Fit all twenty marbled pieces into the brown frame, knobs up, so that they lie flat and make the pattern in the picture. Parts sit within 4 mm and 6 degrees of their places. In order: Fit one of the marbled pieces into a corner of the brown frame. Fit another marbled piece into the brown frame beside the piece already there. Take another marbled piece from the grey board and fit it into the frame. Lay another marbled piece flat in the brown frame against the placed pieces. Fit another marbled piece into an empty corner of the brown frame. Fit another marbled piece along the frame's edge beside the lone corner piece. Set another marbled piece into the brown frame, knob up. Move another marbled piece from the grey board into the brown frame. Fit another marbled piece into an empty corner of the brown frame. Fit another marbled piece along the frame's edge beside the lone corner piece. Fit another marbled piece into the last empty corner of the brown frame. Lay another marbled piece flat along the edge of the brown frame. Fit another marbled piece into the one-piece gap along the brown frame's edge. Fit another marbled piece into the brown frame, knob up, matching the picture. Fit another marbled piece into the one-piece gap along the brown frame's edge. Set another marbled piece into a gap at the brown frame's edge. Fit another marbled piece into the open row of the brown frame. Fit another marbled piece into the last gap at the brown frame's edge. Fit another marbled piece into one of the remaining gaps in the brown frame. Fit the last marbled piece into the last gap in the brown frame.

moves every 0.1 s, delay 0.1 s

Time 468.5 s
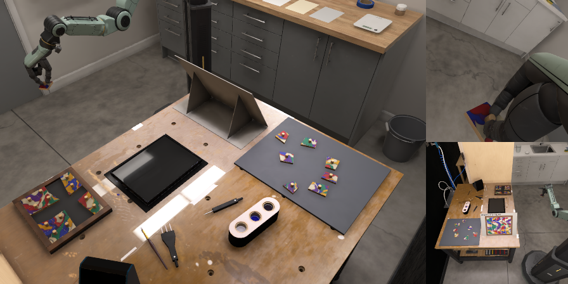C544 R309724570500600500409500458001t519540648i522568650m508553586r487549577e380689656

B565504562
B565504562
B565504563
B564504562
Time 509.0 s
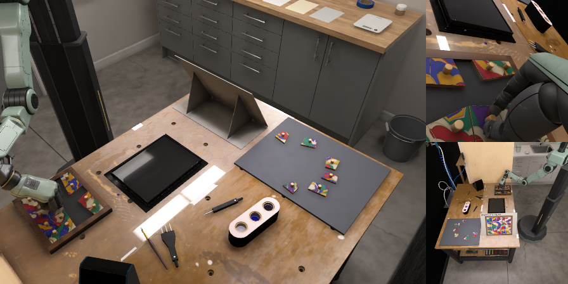C544 R362749426502600500600498500002t520539649i522567650m508553586r487549577e322698506

Rt499500500i500499500r500500501
R500501500t500499500i500501500
Rt500499500
Rt500498500i500502500
hold
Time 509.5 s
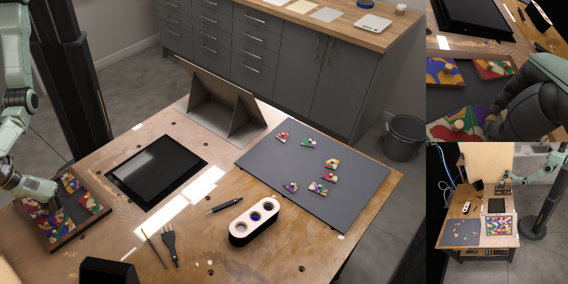C544 R362750426502600500600498500004t519538649i522569651m508553586r487549578e322698506

Rt500493500i499506500
R500499500t500489500i498513499m500500502r500500501
R500490500t500486500i498516499
R502479501t500493500i499509500m500500502r500500502
R510470504500498500500t500499500i500502500m500500502
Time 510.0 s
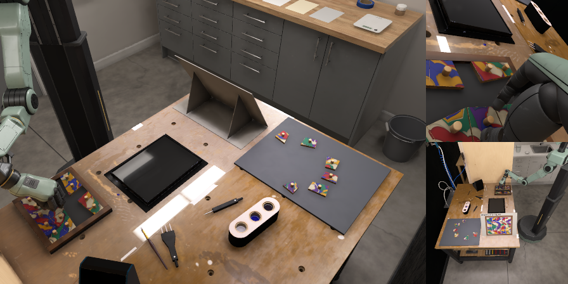C544 R363745426502600500600498500024t519526649i520584650m508553588r487549579e322698506

R522468509500496500500t500504500i500498500
R539473515500494500500t500505500
R552479522500492501500
R557484527500491501500
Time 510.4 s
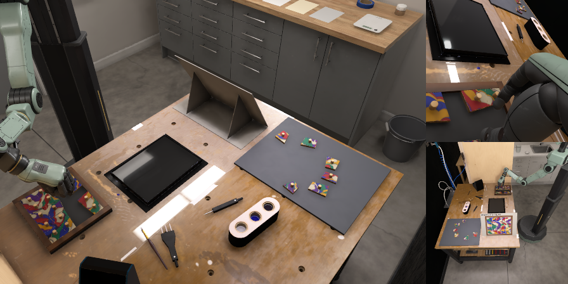C544 R378733433501600500600499509018t519530649i520582650m508553590r487549580e330698506

R557487531501490500500
R555489533501490500500
R553490535500491500500
R551491539500490499500
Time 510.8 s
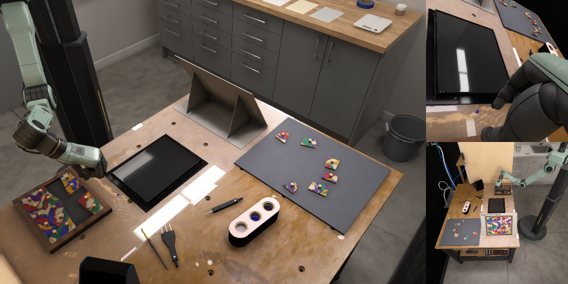C544 R403728447500600500597500523018t519531649i520582650m508553590r487549580e342697510

R550492541500490499500
R548493543500491500500
R546493546500491500500
R543494548501490499500
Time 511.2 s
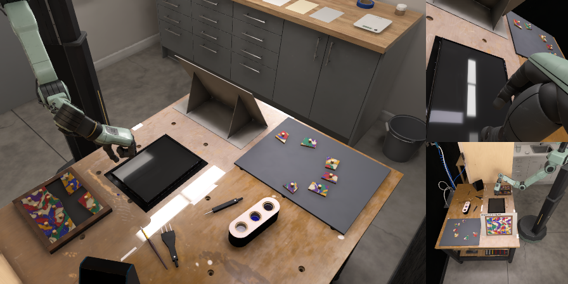C544 R425724467500600499593501538018t519531649i520582650m508553590r487549580e353698517

R540495548501490499500
R531496539500493500500
R520497528500495500500
R509499515
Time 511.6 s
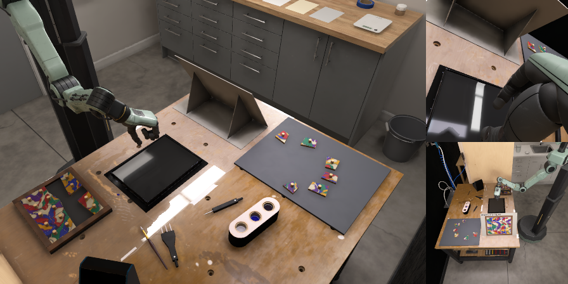C544 R439723485499600499587501549017t519531649i520582650m508553590r487549580e361698523

R502500504
hold
hold
hold
